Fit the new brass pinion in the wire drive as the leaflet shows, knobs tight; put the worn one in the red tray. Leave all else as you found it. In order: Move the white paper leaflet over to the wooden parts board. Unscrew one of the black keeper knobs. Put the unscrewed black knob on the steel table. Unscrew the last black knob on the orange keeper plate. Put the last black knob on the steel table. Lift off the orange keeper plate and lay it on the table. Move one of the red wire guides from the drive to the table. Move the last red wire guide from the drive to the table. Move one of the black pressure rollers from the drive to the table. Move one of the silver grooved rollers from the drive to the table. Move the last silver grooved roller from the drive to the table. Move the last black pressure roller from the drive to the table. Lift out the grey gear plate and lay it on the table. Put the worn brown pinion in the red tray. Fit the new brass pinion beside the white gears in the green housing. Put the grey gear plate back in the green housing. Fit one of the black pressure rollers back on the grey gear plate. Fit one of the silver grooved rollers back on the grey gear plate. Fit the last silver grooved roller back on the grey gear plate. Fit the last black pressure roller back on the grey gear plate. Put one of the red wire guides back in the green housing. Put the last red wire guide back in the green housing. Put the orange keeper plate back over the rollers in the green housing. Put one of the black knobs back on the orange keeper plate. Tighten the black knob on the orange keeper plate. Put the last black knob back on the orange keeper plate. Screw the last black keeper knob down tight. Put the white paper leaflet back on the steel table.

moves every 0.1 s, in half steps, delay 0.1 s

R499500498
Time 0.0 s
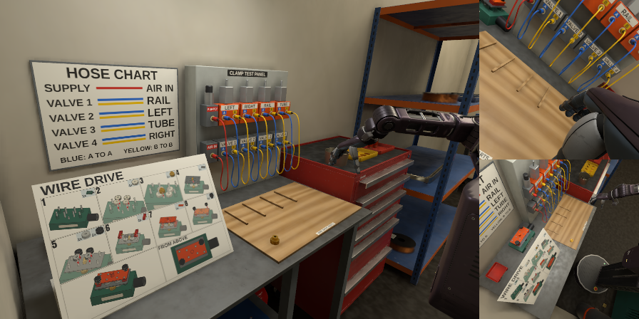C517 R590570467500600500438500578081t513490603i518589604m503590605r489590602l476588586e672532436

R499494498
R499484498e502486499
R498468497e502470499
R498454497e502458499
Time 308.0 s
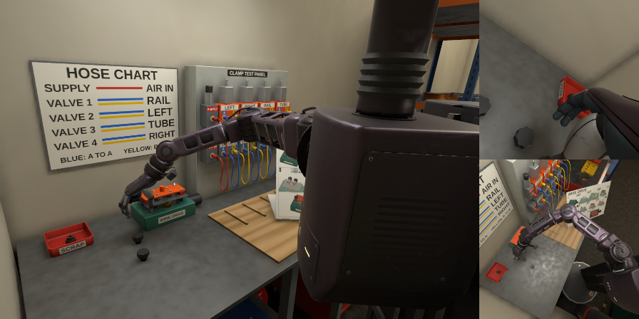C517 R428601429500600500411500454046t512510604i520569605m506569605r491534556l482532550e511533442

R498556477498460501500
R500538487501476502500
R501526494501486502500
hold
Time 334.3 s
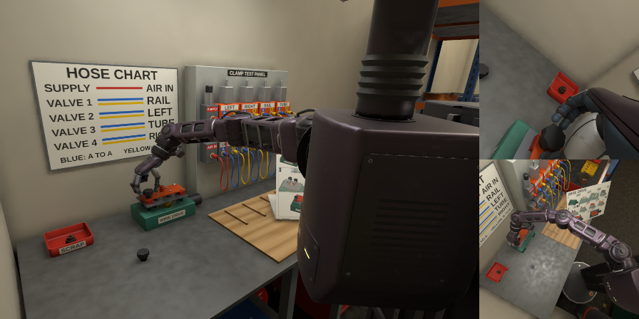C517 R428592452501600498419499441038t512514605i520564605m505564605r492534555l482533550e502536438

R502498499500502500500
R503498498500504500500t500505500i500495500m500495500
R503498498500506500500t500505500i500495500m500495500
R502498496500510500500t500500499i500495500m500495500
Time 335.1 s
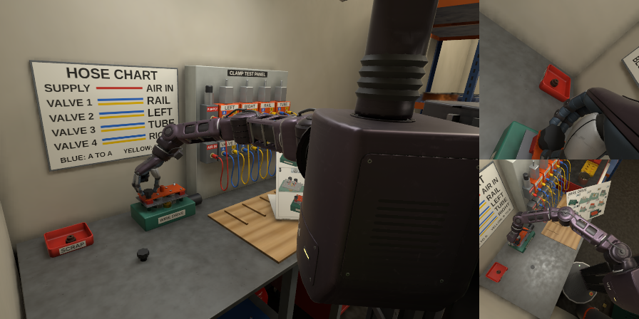C517 R428592452501600497409500459026t512518604i520557605m505556606r492534555l482533550e506535440

R503498498500576500500i499494499m500494498
R502498496500580500500i499493498m500493497l501500498
R501498494500580500500i499492498m500492497r500500498l501500498
R501498494500580500500r500500498
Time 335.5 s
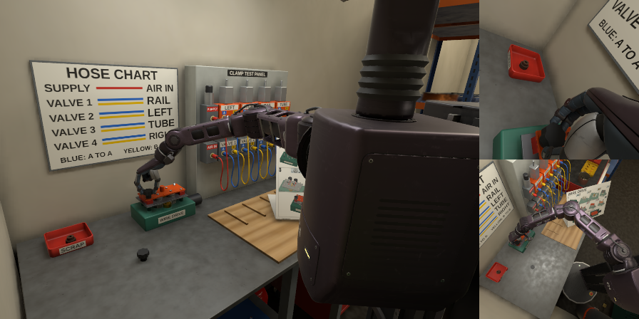C517 R428592453500600498400500503024t512521604i520558605m505557606r492534553l483533548e515531444

R501498494501584502500r500500498l500500498
R500498497501596502500
R500498497500608500500t503513497r500500498l500500498
R499498496500616500500
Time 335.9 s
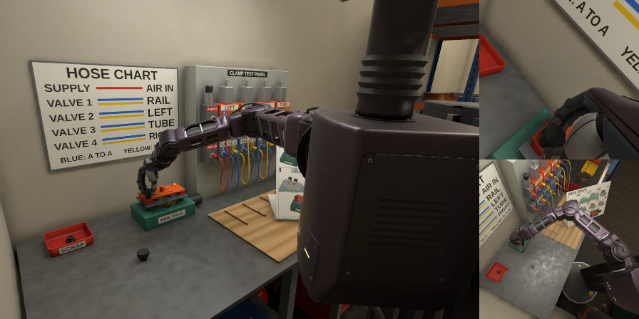C517 R428592452498600498424499565024t511521604i520557605m505557605r492533550l483533545e514530443

R499498496502616499500e417502462
R499500496502610499500t504513497r500501498l500501499e411488454
R501502494500602497500
R502502496500606497500
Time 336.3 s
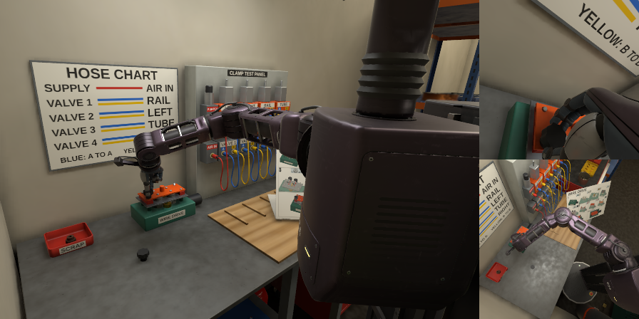C517 R428593452497600500488500599024t511520604i520557605m505557605r492534548l482533544e500530437

R500500497502608496500
R499494498502580499500m500493498r499501499l500501499e413464413
R496494498503540500500
hold
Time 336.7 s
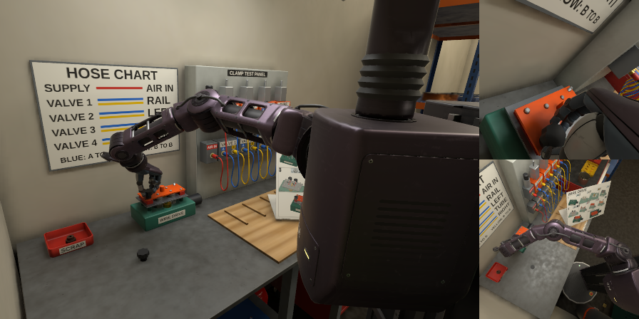C517 R428593452498600502546499589024t512520604i520557605m505557605r492535547l482534543e481522421

hold
hold
R499496496499494498500t502508498i499496499m500496498r500501500
R499496496497484500500t500501500i500499500m500499500r500501500
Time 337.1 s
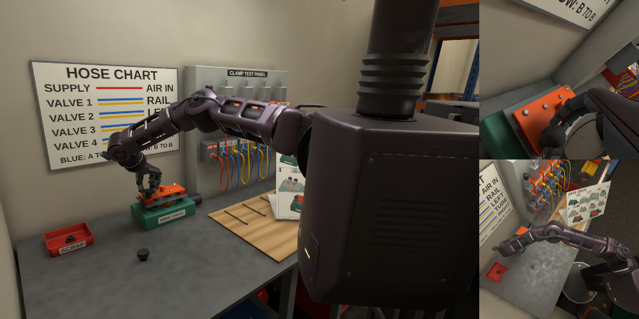C517 R428592452498600503548498588024t511520604i520557605m505557605r491535547l482535543e479521419

R500498497498464501500t500498500i500502500m500502500r500499500
R502498496500442500500t500496500i500504500m500504500r500499500e546482545
R504500495499414498500t500495500i500507500m500507500r500499501l500500501e573496568
R502500496497394500500t501495500r500498502l501498502e595518581
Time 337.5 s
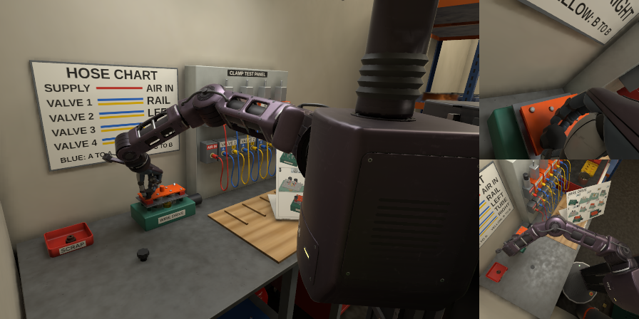C517 R428593452498600502520499598030t511517604i520560605m505560606r492535547l482535543e484518424

R503498498498386501500t501498500i500503500r500499505l500499504e610536580
R503496500501384502500m500501500l500499503
R503496500501382502500r500500503
R502498499498384501500r500500502l500500503
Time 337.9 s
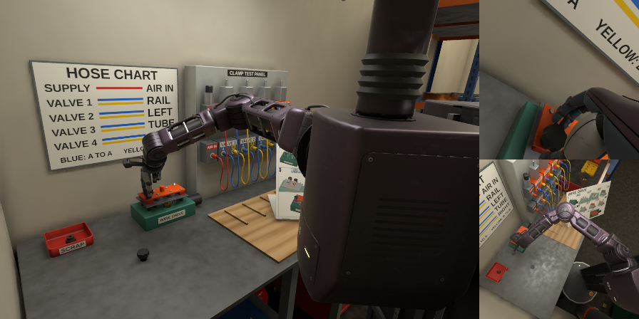C517 R428593452498600499446500584038t512514604i520564605m505565606r492533552l482533546e503523439

R502498499498398501500r500500502
R501498502500414503500
R501498502501422502500r500500502l500500501
R500498500500426500500
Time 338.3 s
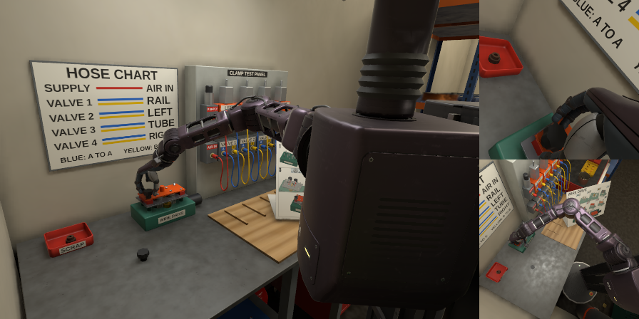C517 R428592452499600498405500532038t512514604i520564605m505565606r492533554l482533549e514525443

R500498500500426500500l501500501
R499498498498426501500
R499498498500418500500e468550484
R500498497500406500500
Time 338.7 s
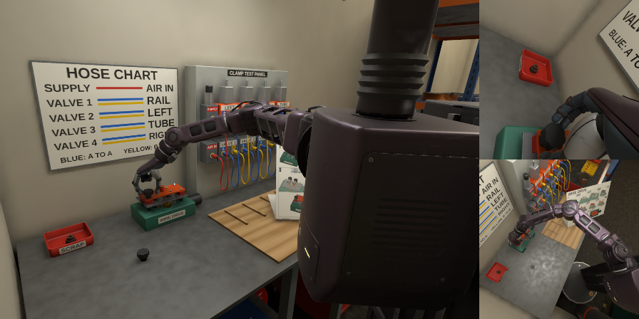C517 R428592453500600498402500483038t512514604i520564605m505565606r492533555l482533550e513528443

R502502496498416501500
R500496493498452504500
hold
hold
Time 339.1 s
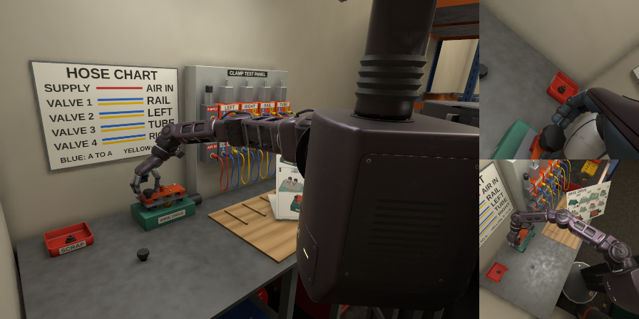C517 R428592452501600497419499441038t512514604i520564605m505565606r492533555l482533550e502536438

hold
Rt500505500i500495500m500494500
R500500497500502500500
R500500497500504500500i500495500m500494500
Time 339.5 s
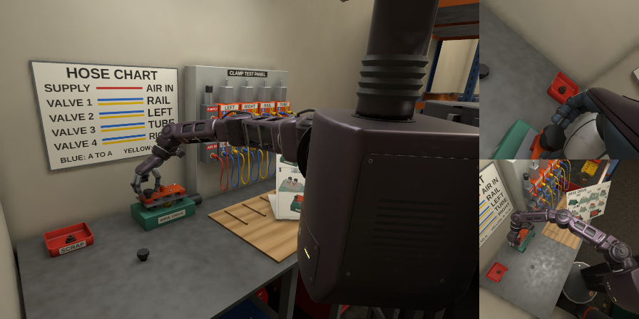C517 R428592452501600497419499441033t512516604i520562605m505562606r492533555l482533550e502536438

R502498499500506500500t500504500i500495500m500494500
R502498499502510499500t500499500i500495500m500494500
R500498497500518500500i500494500m500499499
R503498498500538500500t501504499i499498499m500497498
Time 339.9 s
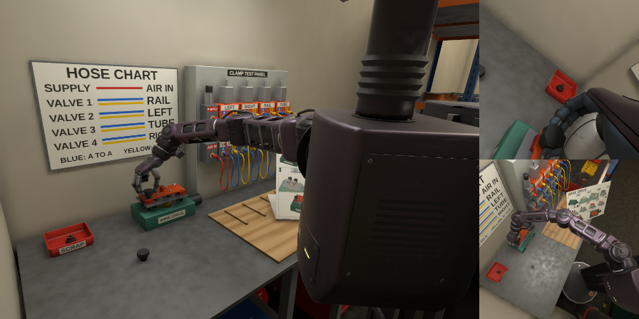C517 R428592452501600498416499446027t512517605i520557606m505557606r492533555l482533550e503535438

R504498499500560500500t501511498i499498499m500496498r500501499l500500499
R504498499503572500500t502517496i499496498m500494498r500500497l500500498
R503498498501578502500t502514497i499494498m500493498
R502498496501578502500t501513497i499493498r500500498l501500498
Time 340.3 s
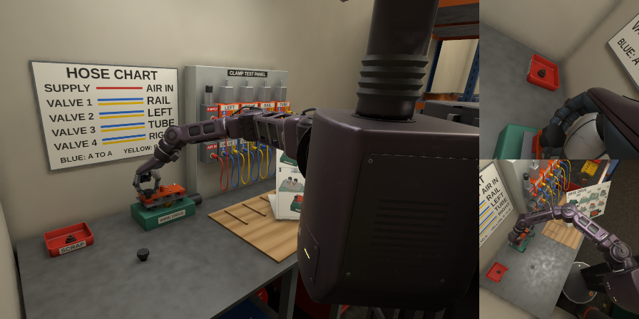C517 R428592452500600498401500483024t513520604i520557605m505557605r492534553l482533548e512533443

R502498496498578501500m500492497r500500498l501500498
R502498496498580501500r500500498
R502498496500586500500r500500498l500500498
R502498496500596500500
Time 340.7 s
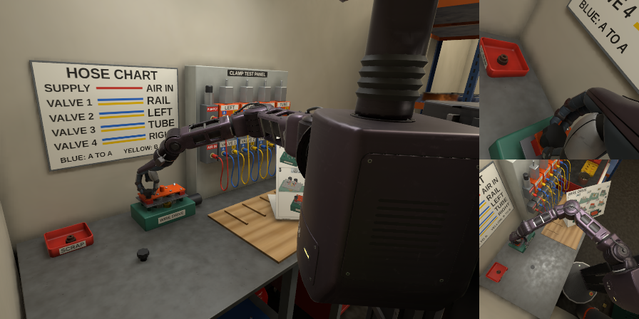C517 R428593452499600498407500536024t512520604i520557605m505557605r492533551l483533546e516530444

R500498497500610500500t503512497r500500498l500500498
R500498497502616499500
R502498496502614499500e421500464
R502500496502608499500e411484454
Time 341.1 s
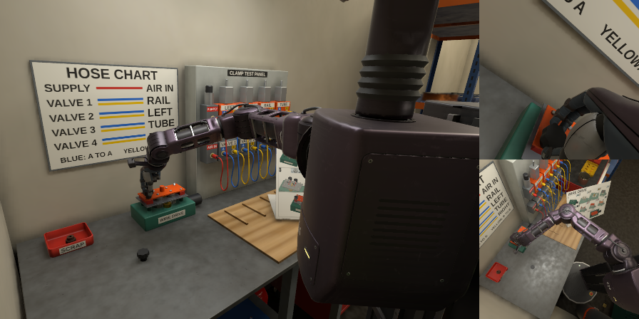C517 R428593452497600499454500589024t512520604i520557605m505557605r492533549l482533544e508531441

R501500494500602497500r500501499l500501499e404464444
R504502495500604497500
R503500498500608497500
R500496497502582499500e413472413
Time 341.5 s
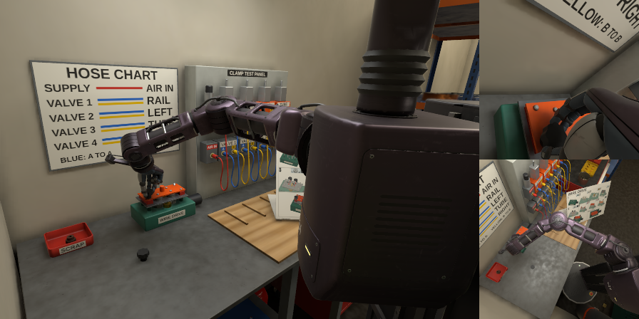C517 R429593452498600501523500597024t513520604i520557605m505557605r492534548l482534544e490525431

R498494497t500513497m500493498r499501499l500501499
R500496497500510500500
R502496496500502500500
hold
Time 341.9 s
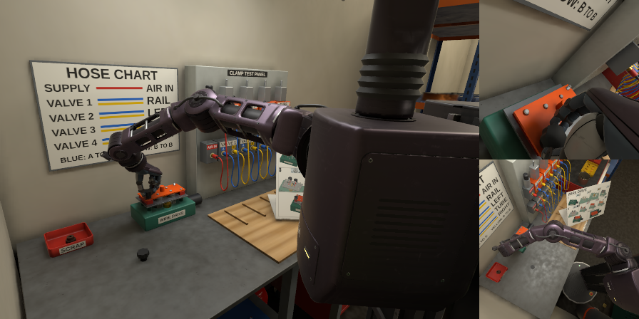C517 R428593452498600502548499588024t512520604i520556605m506557605r491535547l482535543e480521420

Rt503513497r500501500
R502496496500498500500t502508499i499496500m500495499
R502496496500492500500t500501500i500499500m500499500r501500500
R500496497500480500500t500498500i500501500m500501500r500499500
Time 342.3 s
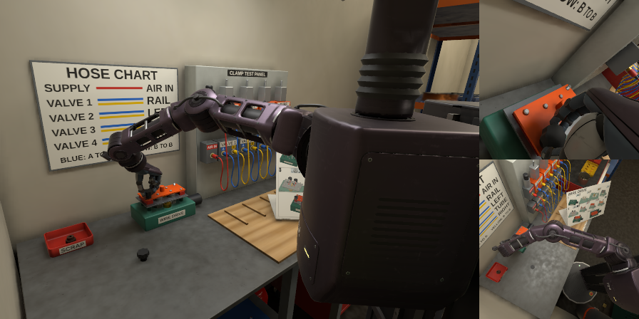C517 R428593452498600502548499588025t512520604i520557605m506557605r491535547l482535543e479521420

R500498497500458500500t500496500i500503500m500503500
R503500498500432500500t500495500i500504500m500505500e552488553
R505500496499408498500e583504575
R503500498498392501500t500498500i500503500m500503500e602526584
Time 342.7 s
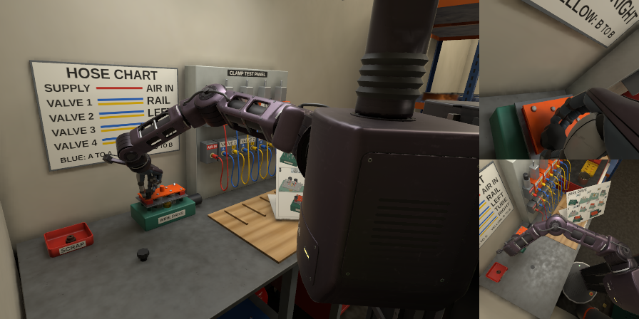C517 R428593452499600501515499599033t512516604i520561606m506561606r492534547l482535543e485518425

R502498499498384501500r500500503l500499501e612538576
R503496500500382503500i500502500m500501499l500498504
R503496500501382502500r500499506l500499503
R502498499500388503500l501499505
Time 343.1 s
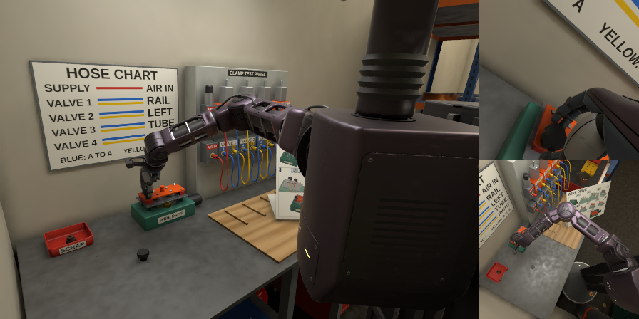C517 R428593452498600499441500581036t512515604i520563606m506564605r492534550l482534545e504524439

R502500499498402501500r500500502
R503500500498416501500i499500500r500500502l501499503
R501500502500424500500r500500502
R501498502501426502500l500500501
